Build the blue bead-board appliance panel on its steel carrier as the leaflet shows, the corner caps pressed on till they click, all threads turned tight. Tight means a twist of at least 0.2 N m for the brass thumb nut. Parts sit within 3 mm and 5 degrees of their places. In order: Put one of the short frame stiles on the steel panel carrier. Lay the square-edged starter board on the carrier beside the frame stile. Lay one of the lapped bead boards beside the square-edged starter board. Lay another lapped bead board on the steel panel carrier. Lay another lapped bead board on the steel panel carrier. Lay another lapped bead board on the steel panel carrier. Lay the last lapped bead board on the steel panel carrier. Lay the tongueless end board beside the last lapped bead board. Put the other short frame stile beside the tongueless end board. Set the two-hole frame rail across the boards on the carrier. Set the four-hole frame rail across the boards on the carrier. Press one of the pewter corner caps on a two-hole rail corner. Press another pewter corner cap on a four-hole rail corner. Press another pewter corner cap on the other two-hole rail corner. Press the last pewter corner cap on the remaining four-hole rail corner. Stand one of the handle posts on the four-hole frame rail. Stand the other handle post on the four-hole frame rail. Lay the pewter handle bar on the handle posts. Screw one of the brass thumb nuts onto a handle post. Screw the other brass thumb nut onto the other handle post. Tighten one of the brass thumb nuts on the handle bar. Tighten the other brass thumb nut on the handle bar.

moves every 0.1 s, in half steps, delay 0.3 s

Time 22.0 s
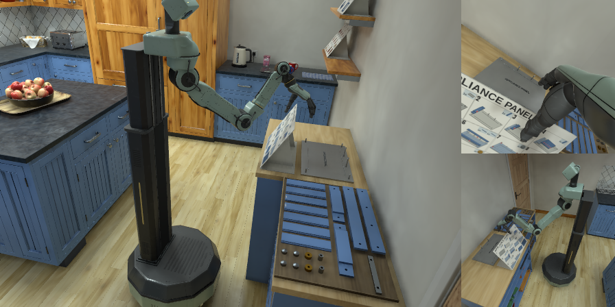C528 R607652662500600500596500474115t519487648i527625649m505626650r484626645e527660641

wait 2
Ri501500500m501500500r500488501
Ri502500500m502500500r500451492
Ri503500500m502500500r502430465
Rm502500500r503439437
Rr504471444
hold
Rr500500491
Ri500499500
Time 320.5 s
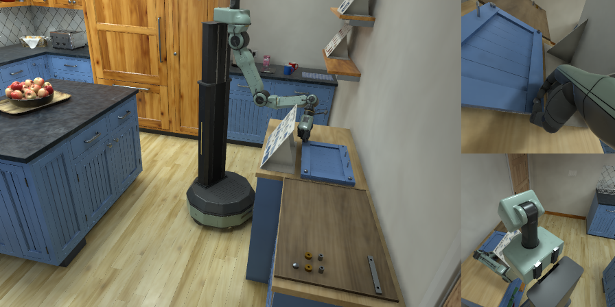C528 R637717706509600501447506415006t522537629i524571631m508554576r487552567e566670767

R538418516500476500500t500493500i499509499m500498509r500499506
R542422518500470500500t500495500i499508499m500498509r500499506
R542428518500464500500t500498500m500500507r500499506
R539434518500462500500m500501505r500499506
R538440516500464500500r500498505
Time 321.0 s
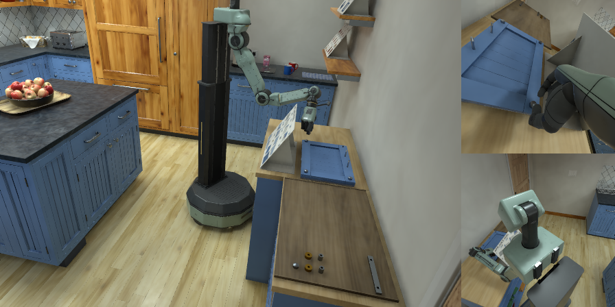C528 R643699709509600502458506409015t522531629i523579631m508552583r487550572e571667767

R539442515500464500500
R538444516501464499500
R538444516501464499500
R537444515500464500500
R538442516500462500500
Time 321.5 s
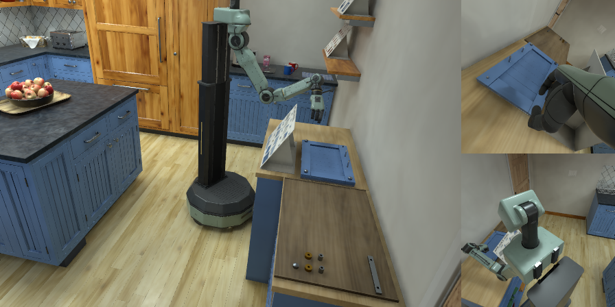C528 R653683713507600505489505401018t522531629i523582630m508553589r487548579e576664767

R539442518500462500500
R542436518501464499500
R545432520501466499500
R548428520500470500500
R549428522500476500500
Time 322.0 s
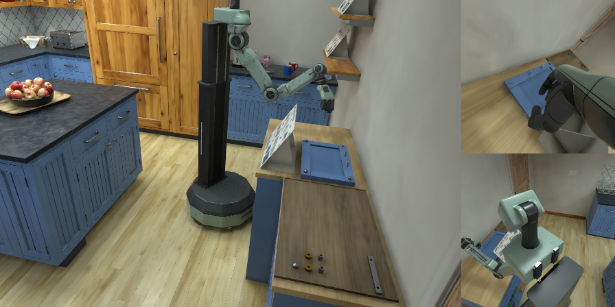C528 R665666718505600507528506404018t522531629i523582630m508553589r487548580e585656764

R544436519501486499500
R531452515
R515474507
hold
hold
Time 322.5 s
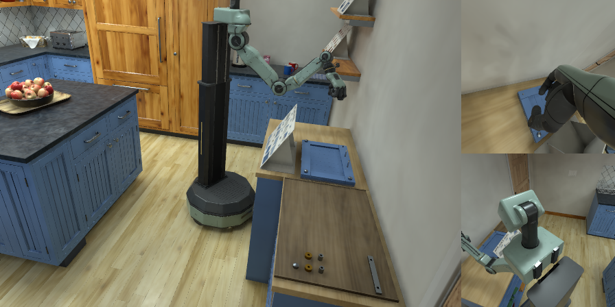C528 R677648723503600508548506412018t522531629i523582630m508553589r487548580e595646763

hold
hold
hold
B500500497
B499500491
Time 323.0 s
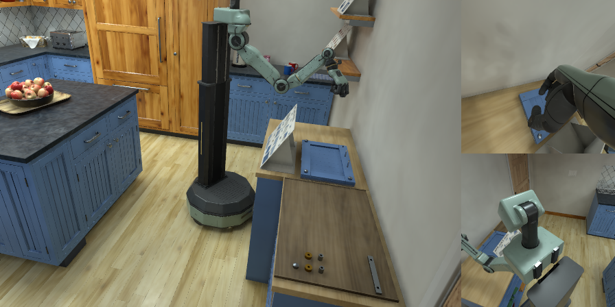C528 R679645724503600509548506412018t522531629i523582630m508553589r487548580e597644763

B498500484
B497500477
B496500471
R499500499 B495500465
R499500499 B495500460
B494500455
